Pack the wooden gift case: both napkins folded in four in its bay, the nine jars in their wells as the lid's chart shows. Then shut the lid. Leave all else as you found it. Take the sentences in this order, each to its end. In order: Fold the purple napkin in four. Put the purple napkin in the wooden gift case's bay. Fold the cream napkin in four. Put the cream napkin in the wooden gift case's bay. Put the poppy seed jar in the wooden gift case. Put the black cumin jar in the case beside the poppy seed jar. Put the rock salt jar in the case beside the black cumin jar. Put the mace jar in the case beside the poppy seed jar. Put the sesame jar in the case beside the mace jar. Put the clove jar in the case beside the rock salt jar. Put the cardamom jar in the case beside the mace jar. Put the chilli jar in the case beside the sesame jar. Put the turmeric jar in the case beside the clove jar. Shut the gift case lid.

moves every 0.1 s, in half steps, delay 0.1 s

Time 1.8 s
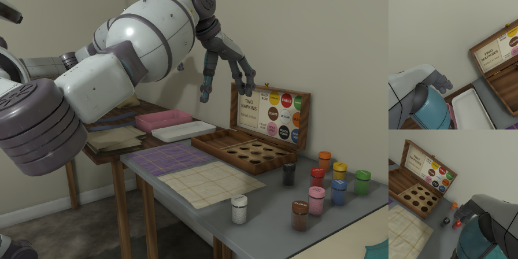C516 R517540475500600500581499558119t521486652i530630654m506630655e436533374 L467539637500600500419500441119t522514652i530370654m506370654e350536660

hold
R490512523t500501500 L496512488t500499500
R475530559t500505501i500497501m500498500 L487530472t500495501i500504501m500502500
R464542583t500501500i500499500 L483546463t500499500i500501500
R462544590t500502501i500496501m500495500 L481548461t500498501i500503501m500505500
R464544589502502499500t500505501i500495500m500495500 L483548460500502500500t500495501i500505500m500505500
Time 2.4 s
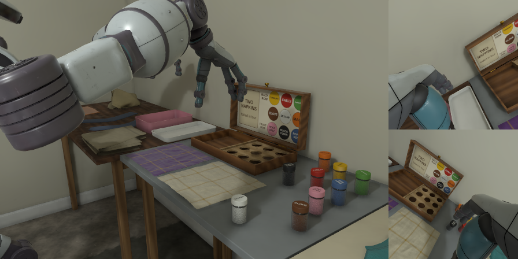C516 R512546487500600500581500558118t521489652i530627654m506628654e436523374 L464546631500600501419500441118t522511652i530373654m506372654e349539660

R464546586i500494500m500495500 L486546460i500506501m500505500
R466546582t500505500i500495500m500495500 L485546463t500494500i500504500m500505500
R466546579t500504500i500496500m500495500 L485546463t499496500i500504500m500505500e493520501
R468544575t500504500i500495500m500495500 L487546464t499496500m500505500
R468544572t500504500m500495500 L486544467498502501500t500496500i500503500m500505500
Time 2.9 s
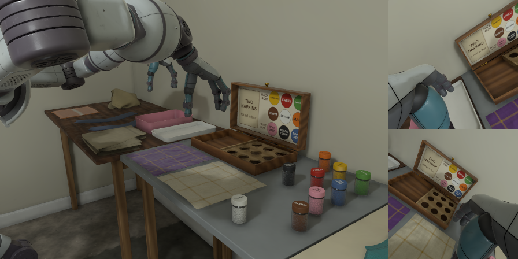C516 R502559510501600500582500558100t522498653i530617655m506619654e441492387 L460559620500600501419501442100t521502653i530382655m506381654e347547660

R471544570501502502500t500504500i500495500m500495500 L488544469t500496500i500503500m500505500
R473544565t500504500m500495500 L489544470t500497500i500503500m500505500
R475544561t500504500i500495500m500495500 L490546472t500496500i500503500m500505500
R475544559t500504500i500496500m500495500 L490544475i500503500m500505500
R476544553502500499500t500503500i500495500m500495500 L490544475t500497500i500503500m500505500
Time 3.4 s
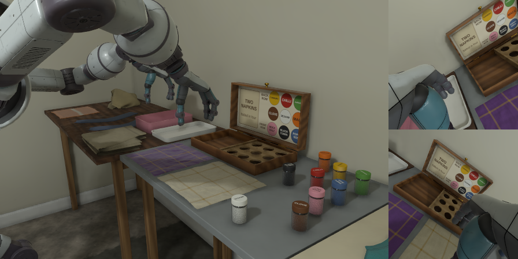C516 R495571527500600499582500557086t522504654i530610655m506611654e450480405 L457571612500600500418500443088t521496654i530386655m506389654e346555659

R479544548t500503500i500496500m500495500 L492544478500502500500t500497500i500503500m500505500e493518498
R481544544t500503500i500495500m500495500e530502550 L494544479t500497500i500506500m500505500
R483542542t500504500m500496500 L495544481t500496500i500504500
R483544539i500496500m500496500 L495546481i500503500m500504500
R485542538502502499500t500504500m500497500 L495542484t500496500i500503500
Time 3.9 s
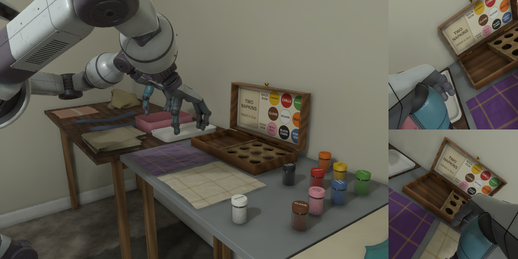C516 R490581538500600500582500557076t522508654i530604655m506605654e456479417 L455582607500600501418500443078t521492654i529392655m506395654e345559658

R483542537t500504500i500496500m500496500 L495542484i500503500m500504500
R482542535t500504500 L495542484500502500500t500496500i500504500m500503500
R485542533t500504500i500496500m500496500 L495544484t500496500i500504500m500504500e493518498
R487542531t500504500i500497500m500497500 L496542485t500496500i500504500m500503500e493516498
R488542530t500504500i500496500m500496500 L497542487t500496500i500504500m500504500e493520495
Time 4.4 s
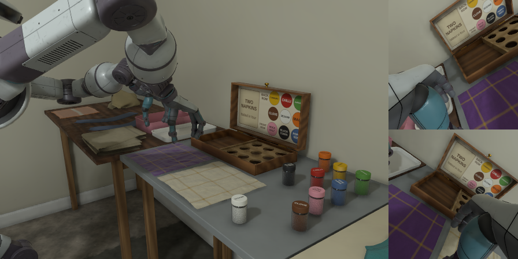C516 R486594548501600500583499556063t522515654i529599655m506599655e464482433 L454594603500600501417500444066t521486654i529398655m506401654e343566657

R487542529500502500500t500504500i500497500m500497500 L496544488t500496500i500504500m500503500e493522495
R489542524t500504500i500496500m500496500 L497542490t500496500i500505500m500504500
R489542522t500504500i500497500 L497540490t500496500i500505500m500503500
R492540519t500504500i500496500m500496500 L498540491t500496500i500506500m500504500
R493542513t499504500 L499542493500502500500t500496500i500505500
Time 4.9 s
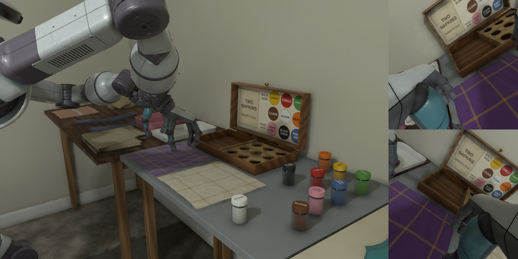C516 R483605555501600500583500555052t522520654i529593655m506593654e469487444 L453605600499600500417500444054t522480654i529406655m506407654e342572655

R495532509t500501500i500499500m499500500 L500532497t500496500
Rt500506499i500496499m500498499 Lt500497499i500504499
Rt500502500i500499500m500499500 Lt500493499i500505499m500503500
Rt500503500i500498500 Lt500499500i501499500m499500500
Rt499500500i500501500
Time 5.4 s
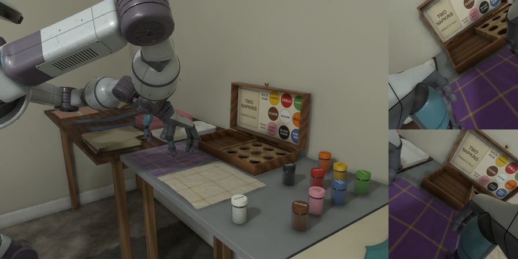C516 R483609556501600500583499555045t522525653i529590654m506591654e470489446 L453609599499600500417500445042t522474653i529412654m506410654e341574655

R502508499 L502508499m500499500
R503520495t500499500 L503520497i500499500
R504528492501500502500 L505528496e497508497
R504528492 L505528496e497508497
R502524493 L502524496499500498500e496508498
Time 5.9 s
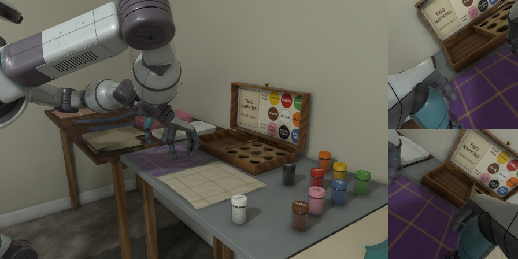C516 R483613555500600501583500555045t521525653i529591654m506591654e471491446 L454613599500600500417500445046t521475653i530409655m506409654e341575654

R501522494 L500522497
R500516497 L500516500
R500514500 L500514500
R501512502 L500514500
R500512500 L500512500
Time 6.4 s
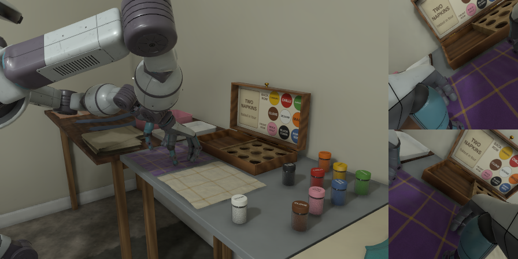C516 R483618554500600501583500555045t521525653i529591654m506591654e472495446 L454618598500600500417500445046t521475653i530409655m506409654e340578653

R500510500 L500510500
R500508500 L500508500
L500506500
Rm500501500
hold
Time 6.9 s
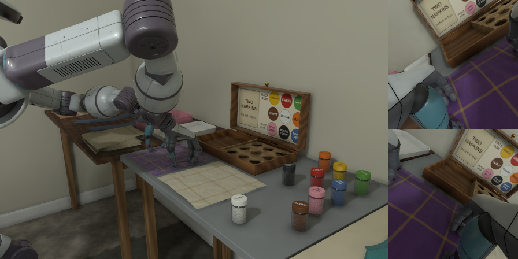C516 R483619554500600501583500555046t521525653i529591654m506591654e473496446 L454620598500600500417500445046t521475653i530409655m506409654e339579653

hold
R500504500 L500502500
Rt500502500m500499500 Lt500498500i500502500m500502500
R500506500t500503499 Lt500496500m500501500
Rt501509499i500496500m500498500 Lt500491498i500505499m500503499
R500504500500502500500t501515497i500492499m500496499 Lt501486498i500508499m500504499
Rt501515497i500491498m500495499 Lt501491498i500506499
R500504500t501509499i500493499 Lt500507501i500497501m500499501
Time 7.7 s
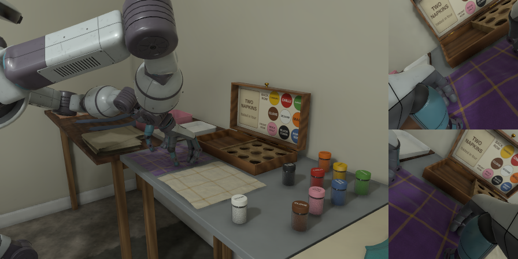C516 R483619554500600501584500555030t522536651i529585654m506588653e473497447 L454620599500600500417500445029t522464652i530416654m506413654e339579653

Rt499489503i500506502m500502502 Lt499510502i500494501
Rt499488503i501506502m500502502 Lt499506502i500496501m500500501
Rt499489502i501506502m500502502
Rt500496501i500501501m500499500 Lt500498500i500501500
Ri500500501m500498500 Lt500495500i500502500
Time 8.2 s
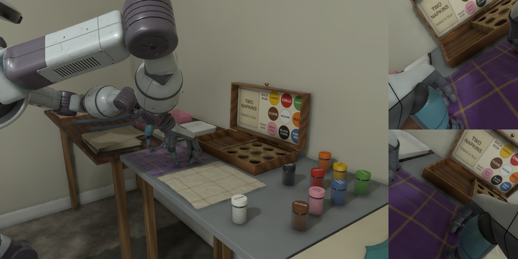C516 R483619554500600501584499555034t522532653i530585654m506587655e473497447 L454620598500600500417500445039t521472654i530412655m506413655e339579653

Rm500498500 Lt501489498i500506499m500503499
Lt501485497i500509498m500505499
Rt500501500i500498500m500498500 Lt501486497i500509498m500505499
Rt500502500i500497500m500499500 Lm500504499
Rt500506499i500494499m500498499 Lt499510502i500496502m500500501
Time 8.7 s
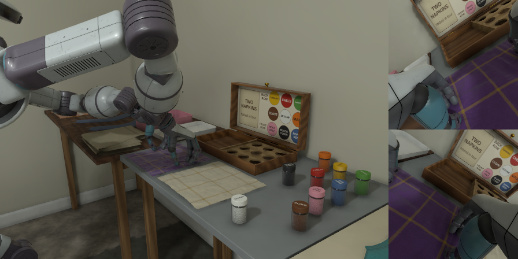C516 R483619554500600501584499555032t522532653i530584655m506584655e473497446 L454620598500600500417500445015t523455651i530422653m506418654e339579653

Rt501510498i500492498m500497499
Rt501510498i500492498m500496499 Lt499509502i500497501m500500501
Rt501511497i500493498m500496499 Lt500500501m499500500
Rt501511497i500494498m500496499 Lt500494499i500503499m500501499
Rt501511497i500493498m500495499 Lt500498500i500502500m500503500
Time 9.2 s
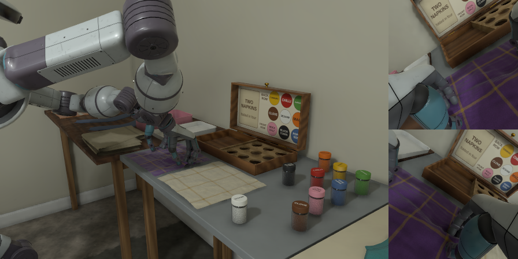C516 R483619554500600501584500555011t523545650i530573652m506579653e473497447 L454620598500600500417500445025t522464653i530419654m506418654e339579653

Rt500507498 Lt500495499i500502500m500502500
Rt500502500i500497500 Lt501490497i500506498m500503499
Lt502482495i499511497m500506498
Rm500499501 Lt502482494i499511497m500506498
Rt499501501 Li500508498m500505499
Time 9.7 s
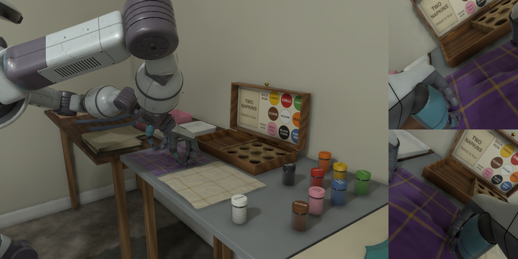C516 R483620554500600501584500555001t523550649i530569652m506575652e473497447 L454620599500600500417500445002t523448649i529429652m506424653e339579653

Rt499499501i500499501 Lt498514505i501493503m500498502
Rt499500500i500499500m500499500 Lt499511504i500495502m500497502
Rt500502500i500498500m500498500 Lt500502501i500501500m500500501
Rt500504499i500497499m500497500 Lt499502502i500500501m500502501
Rt501509497i500494498m500496499 Li500501501m500503500
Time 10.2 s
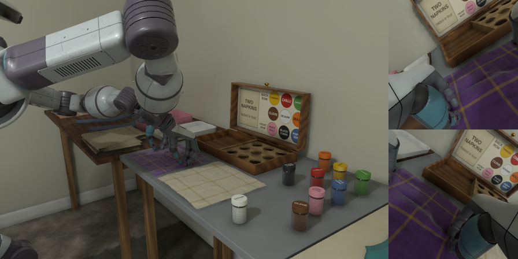C516 R483619554500600501584499555001t522550651i530569653m506573653e473497447 L454620598500600500417500445006t522453651i530428653m506425654e339579653

Ri500493498 Lt500500501i500499500m500501499
Rt500507498i499494499 L500502500t501490497i500506498m500503499
Rt501509497i499493498m500498500 Lt500499500i500501501m500501501
Rt501513495i499490496m500497499 Li500501501m500502501
Lt499503501i500497501m500499501
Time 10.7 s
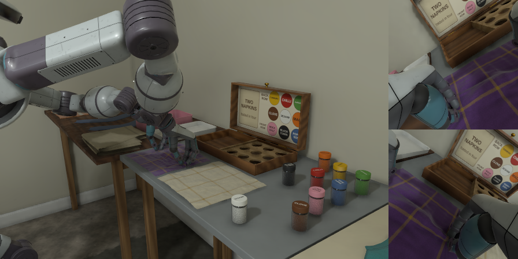C516 R483619554500600501584499555000t522550651i529568653m506570652e473497447 L454620598500600500417500445000t522450652i530430654m506428654e339579653

Rt501512496i500491497m500498500 Lt500495499i500501499m500501499
Rt502515495i500489496m500498500 Lt501491498i500504499m500502499
Rt503521492i500485494m500496499 Lt502483494i500510496m500505498
Rt503522491i499484494m500495498 Lt503477490i499515494m501508497
Rt503522490i499483493m500495498 Lt503478490i499516494m501508497
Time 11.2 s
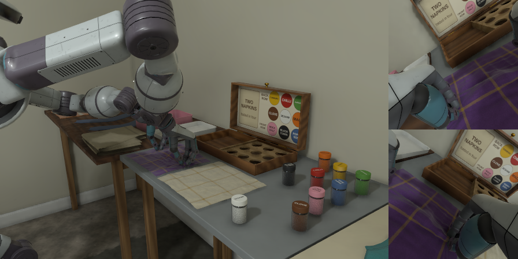C516 R483619554500600501584499555000t521552651i530567653m506567652e473497447 L454620598500600500417500445000t522445651i530431653m506432653e339579653

Rt504522490m501495498 Lt500508503i500497501m500497502
Rt504523490i500482493m501495498 Lt500505503i501501501m499499502
Lt500503502i501502501m499501502
Rm500495498 Lt500498501i500503501m500503501
Rt504524490m500494498 Lt501496500i500505500m500505500
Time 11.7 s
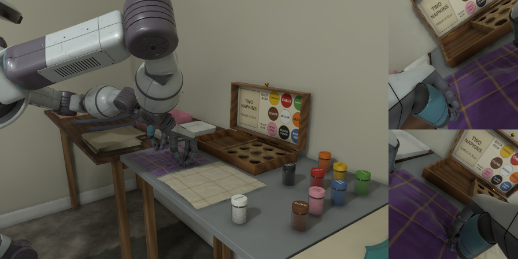C516 R483619554500600501584499555000t521552651i530566654m507566652e473497447 L454620599500600500417500445000t521448653i530431655m506433654e339579653

Li500507499m500505500
Lt501497499m500501499
Ri498483492m500494497 Lt502485495i499512496m501504498
Rt504524489 Lt503474489i498518492m501508495
Lt504468486i498521490m501510495
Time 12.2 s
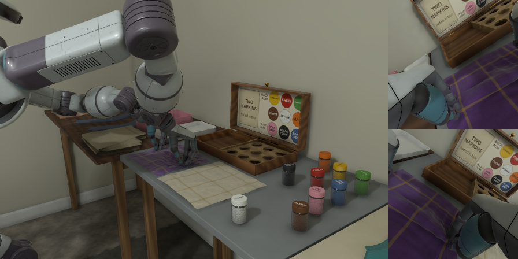C516 R483619554500600501584499555000t520552651i529566654m506566652e473497447 L454620598500600500417500445000t520447653i530435655m506438654e339579653

Ri500482492 Li499521490
hold
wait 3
L500498500
L502494499t505471487
L502492499t504480491i498514493m500505497
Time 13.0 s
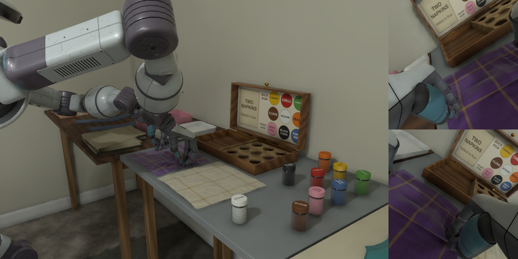C516 R483619554500600501584499555000t521552651i531565653m506566653e473497447 L454620598500600500417500445000t520445653i531436655m506438654e339579653

L502494499t502492497i499507497m500501499
Lt501506500i500498499m500494500
Lt501510501i500494500m500491501
L499500498t501510501i500493500m500491501
Lt501507500
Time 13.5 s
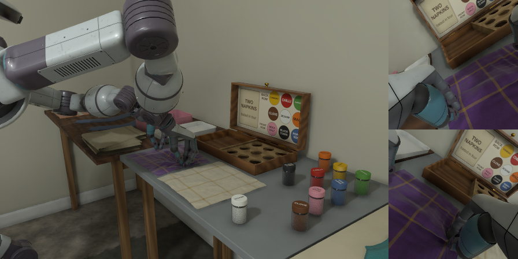C516 R483619554500600501584500555000t521552651i531565653m506566653e473497447 L454619598500600500417500445001t521452653i530431654m506431654e340579653

hold
Lm500499500
hold
Lt500502500i500499500m500498500
Lt500503500i500497500m500497500
L502500499
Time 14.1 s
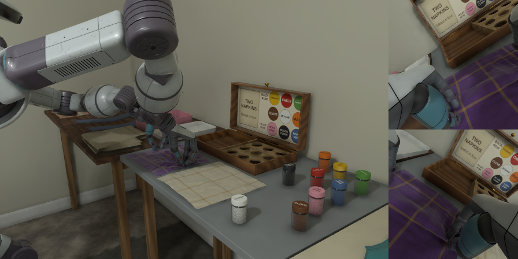C516 R483619554500600501584500555000t521552651i531565653m506566653e473497447 L454619598500600500417500445010t521457653i530427655m506427655e340579653

hold
Lt500502500i500498500m500498500
Lt500504500i500497500m500496500
Lt500503500m500497500
hold
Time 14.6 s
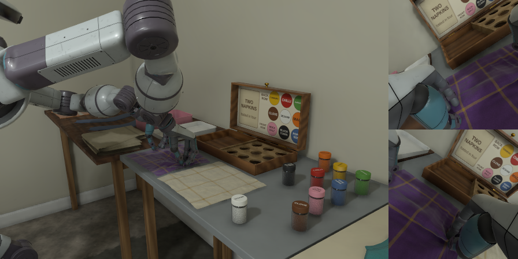C516 R483619554500600501584500555000t521552651i531565653m506566653e473497447 L454619598500600500417500445018t521461653i530423655m506423655e340579653

Lt500501500i500498500m500499500
L502500499t500503500i500496500m500497500
hold
hold
Lt501502500m500499500
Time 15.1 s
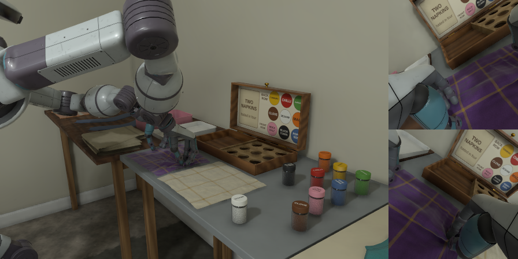C516 R483619554500600501584500555000t521552651i531565653m506566653e473497447 L454618598500600500417500445027t521466653i530418655m506418655e340579653

Lt501504500i499497500m500497500
Lm500497500
Lt500502500i500498500
Li500499500m500499500
L502502499t500503500i500497500m500496500
Lm500497500
hold
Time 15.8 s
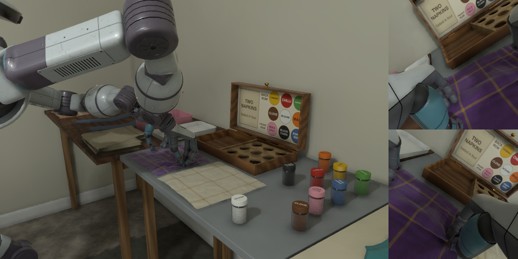C516 R483619554500600501584500555000t521552651i531565653m506566653e473497447 L454619597500600500417500445038t521471653i530413655m506412655e340579653

L500500500i500499500m500499500
Lt500504500i500497500m500497500
Li500497500m500497500
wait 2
L500502500
L500504500
